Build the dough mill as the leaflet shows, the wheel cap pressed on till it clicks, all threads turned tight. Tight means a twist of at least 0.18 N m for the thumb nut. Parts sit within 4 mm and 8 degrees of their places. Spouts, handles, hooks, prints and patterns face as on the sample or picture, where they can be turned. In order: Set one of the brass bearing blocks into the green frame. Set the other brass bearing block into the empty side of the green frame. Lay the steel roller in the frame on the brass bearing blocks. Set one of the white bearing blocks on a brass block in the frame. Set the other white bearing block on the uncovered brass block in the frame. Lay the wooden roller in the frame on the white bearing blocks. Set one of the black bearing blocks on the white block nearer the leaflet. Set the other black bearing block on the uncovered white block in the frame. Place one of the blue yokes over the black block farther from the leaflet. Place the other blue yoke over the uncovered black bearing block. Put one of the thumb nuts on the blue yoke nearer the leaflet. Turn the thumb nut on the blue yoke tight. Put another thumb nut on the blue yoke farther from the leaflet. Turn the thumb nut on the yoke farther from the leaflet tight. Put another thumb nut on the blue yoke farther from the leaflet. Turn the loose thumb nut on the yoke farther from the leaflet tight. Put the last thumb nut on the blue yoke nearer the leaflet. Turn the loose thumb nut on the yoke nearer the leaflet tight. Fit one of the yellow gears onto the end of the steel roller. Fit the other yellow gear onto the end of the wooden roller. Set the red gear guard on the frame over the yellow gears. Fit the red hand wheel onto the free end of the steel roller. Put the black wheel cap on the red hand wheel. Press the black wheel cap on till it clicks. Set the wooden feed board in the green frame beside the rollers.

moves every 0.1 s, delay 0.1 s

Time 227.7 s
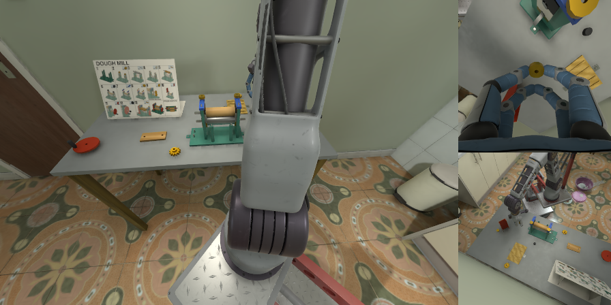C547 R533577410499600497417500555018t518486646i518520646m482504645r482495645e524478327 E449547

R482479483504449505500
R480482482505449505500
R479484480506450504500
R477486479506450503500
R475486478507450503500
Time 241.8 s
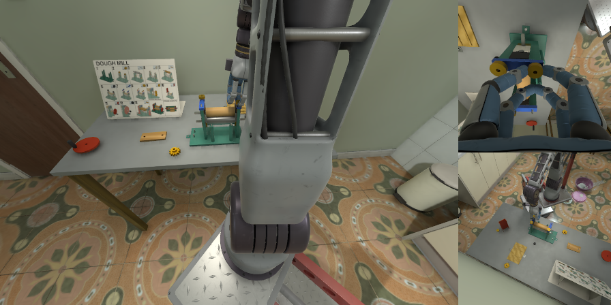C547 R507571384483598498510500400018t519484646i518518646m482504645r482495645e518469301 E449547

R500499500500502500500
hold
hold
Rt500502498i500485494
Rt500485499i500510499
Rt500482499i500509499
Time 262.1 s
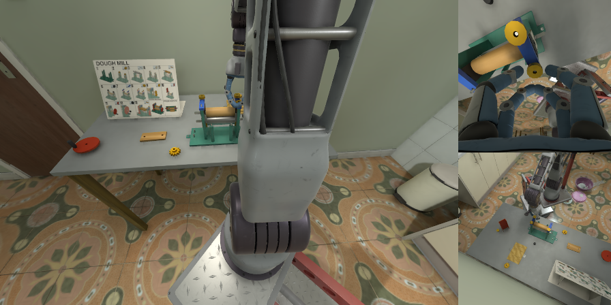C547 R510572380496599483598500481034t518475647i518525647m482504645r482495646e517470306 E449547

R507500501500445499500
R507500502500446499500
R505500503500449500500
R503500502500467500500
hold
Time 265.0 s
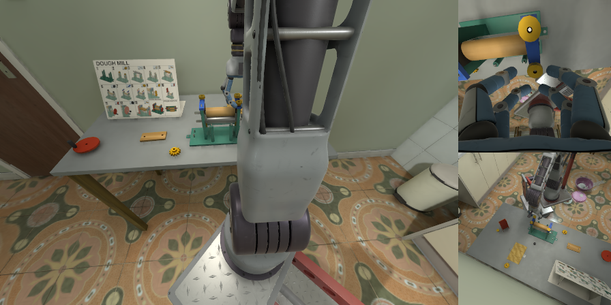C547 R511571380500598483600500499048t518464645i518528645m482516646r482484646e516470306 E449547

Rt500505501
Ri500498501
hold
hold
R500487500t500499500i500501500m500502500r500498500
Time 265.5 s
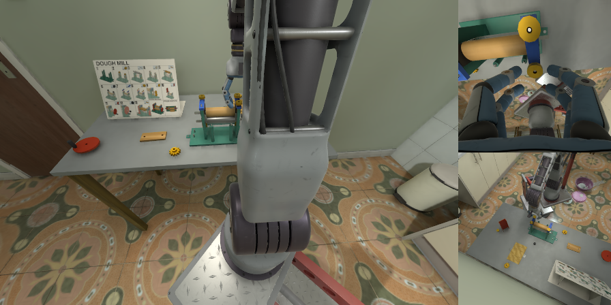C547 R511572380500598483600500499040t518472646i518528647m482527647r482473646e516470306 E449547

R502475502
R511473515
R520481531
R528493543
R531503547
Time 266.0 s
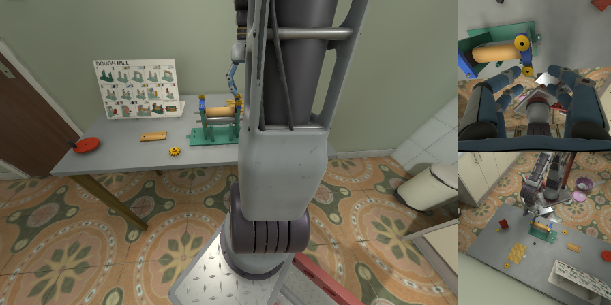C547 R516562388500599483600500499042t518471646i518529647m482529647r482471646e517471308 E449547

R533511548
R533512547
R534512546501502500500
R536511546503505499500
R538511544504507498500
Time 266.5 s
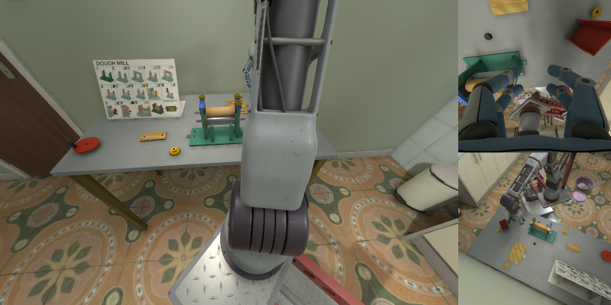C547 R533566412499599483600500497042t518471646i518529647m482529647r482471646e523480330 E449547

R539511542504509498500
R542511539504510498500
R544511537504510499500
R546513533505510499500
R547518527505510499500
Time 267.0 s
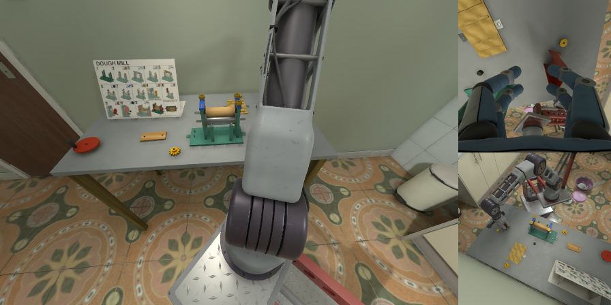C547 R554572433499599489598499481042t518471646i518529647m482529647r482471646e533494348 E449547

R548524516505510498500
R547532506504510499500
R541539497504510499500
R532547493504509499500
R519552493504508499500
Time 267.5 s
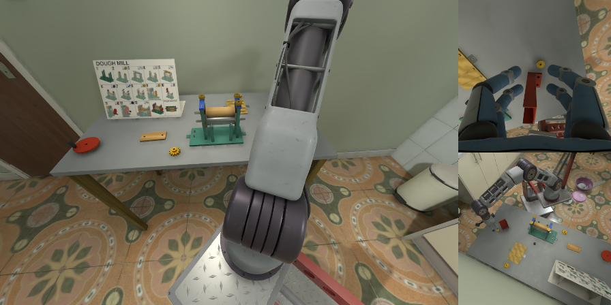C547 R577587438499600496593499464042t518471646i518529647m482529647r482471646e545504354 E449547

R510553496503507500500
R503543499
R501530500
R500515500
hold
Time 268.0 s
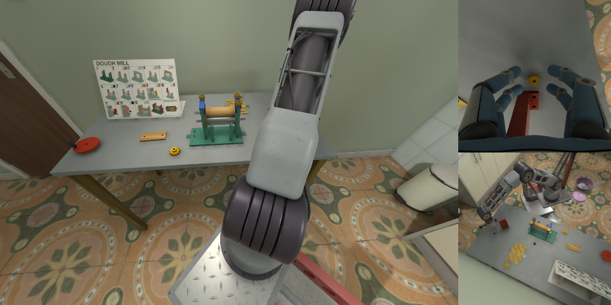C547 R581609437499600500590500457042t518471646i518529647m482529647r482471646e549509357 E449547

hold
hold
hold
R500505500500503500500t500503500i500497500m500496500r500503500
R500511500500506500500t500504500i500495500m500495500r500505500
R500514500500505500500t500504500i500495500m500495500
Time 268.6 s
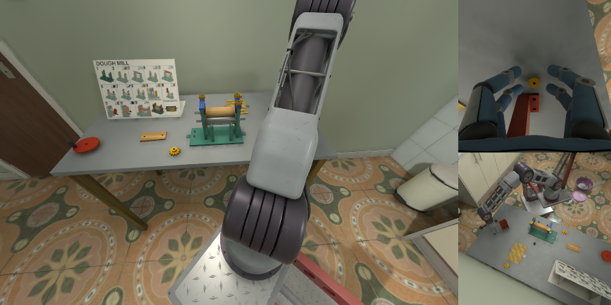C547 R581610437499600500589500455039t518473646i518528647m482527647r482472646e549509357 E449547

R500513500500503500500t500504500i500495500m500495500r500505500
R500509500t500504500i500495500m500495500r500505500
R500506500t500504500i500495500m500495500r500505500
Rt500504500i500495500m500495500r500505500
Rt500504500i500495500m500495500r500505500
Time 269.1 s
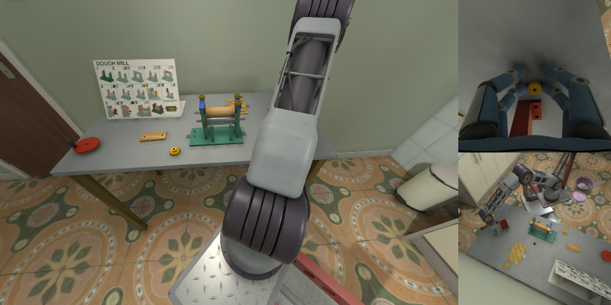C547 R581615437499600500587500451025t518479646i518520647m482520647r482480646e550511358 E449547

Rt500504500i500495500m500499500r500499500
Rt500504500i500495500r500499500
Rt500504500i500495500m500500499
Rt501504501i500495500
Rt501504501i500495500
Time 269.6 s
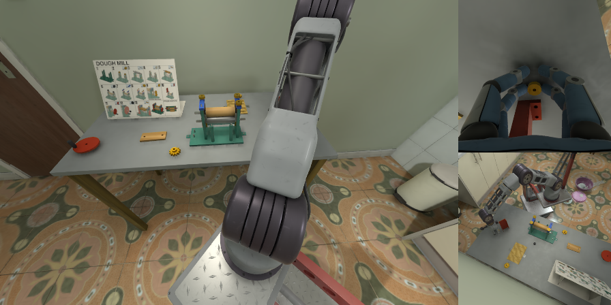C547 R581615437499600500587500451011t518486646i518513647m482519647r482479647e550511358 E449547

Rt500505500i500495500
Rt500506500i500495500
Rt500506500i500495500
Rt500501499i500498499m500498499r500502499
Rt500509494i500486492m500485494r500516494
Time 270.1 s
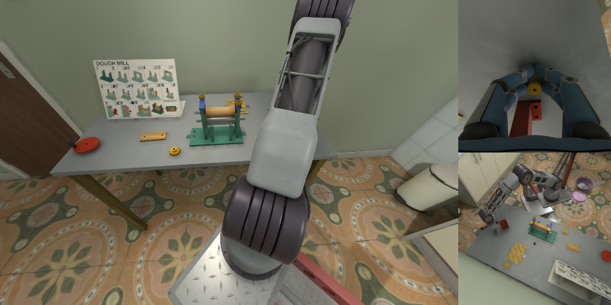C547 R581615437499600500587500451000t519493647i518507647m482520646r482479647e550511358 E449547

Rt500521487i500470480m500468484r500533484
Rt500530479i500459466m500456471r500545471
Ri500460467
Ri500460468m500457472
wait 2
Rt500526482i500462470m500459474r500542473
Rt500520487i500469478m500466481r500535481
R500499500t500514491i500478485m500474488r500527487
R501493503500499500500t500507495i500487492m500483493r500518493
R503488507500497500500t500500499i500497498m500492498r500508498
R506493513500495500500t500497500i500502500m500497499r500503499
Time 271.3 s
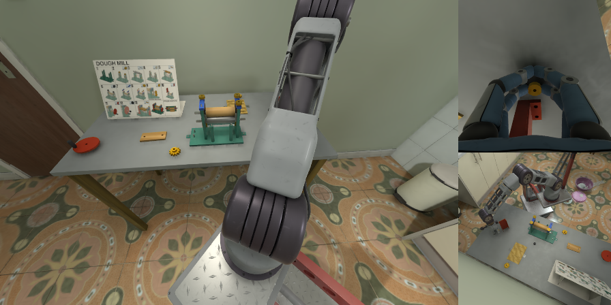C547 R581614437499600500588500452000t519494644i518504644m482518646r482482646e550511358 E449547

R508503516500495500500i500502501m500496499
R506509512500496500500
R503508506t500512494i500484491m500479491r500522491
R501505501t500524486i500468477m500463479r500538479
Rt500525483i500466473m500459474r500542474
